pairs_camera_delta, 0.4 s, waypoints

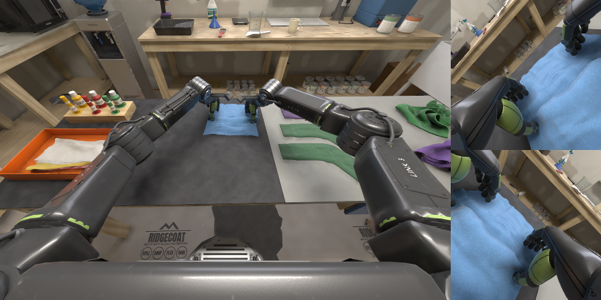R 120 -168 738, -2 59 81, -20 -79 57, 60, tips 15 9 124, 21 84 125, 4 84 126, -12 84 122, -28 86 110. L -53 -181 748, 0 59 81, -21 79 -57, 58, tips 15 -10 125, 21 -83 126, 4 -83 125, -13 -84 122, -28 -86 110. Base. Head 0 52. Camera 495, 0 -61 -79

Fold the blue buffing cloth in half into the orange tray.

R: position x=+1 y=+5 z=-1 rotation rx=+1.6 ry=-0.1 rz=+0.1 grip=-17 thumb thumb_x=+0 thumb_y=+12 thumb_z=-1 index index_x=+0 index_y=-10 index_z=-1 middle middle_x=+0 middle_y=-8 middle_z=-1 ring ring_x=+0 ring_y=-11 ring_z=+0 little little_x=+0 little_y=-11 little_z=+0 | L: position x=-2 y=+6 z=+0 rotation rx=+1.5 ry=+0.4 rz=-0.2 grip=-15 thumb thumb_x=+1 thumb_y=-10 thumb_z=-2 index index_x=+0 index_y=+11 index_z=-1 middle middle_x=+0 middle_y=+10 middle_z=-1 ring ring_x=+0 ring_y=+13 ring_z=+0 little little_x=+0 little_y=+14 little_z=+0 | head pan=+0.1 tilt=+0.0
